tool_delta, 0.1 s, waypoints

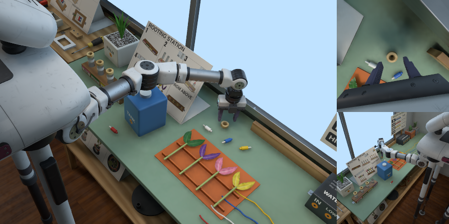R 322 1096 1018, 0 100 0, 100 0 3, 56. Base. Camera 1156, 4 72 69, 100 -6 0

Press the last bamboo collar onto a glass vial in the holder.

R500500499500501500500 B500500500
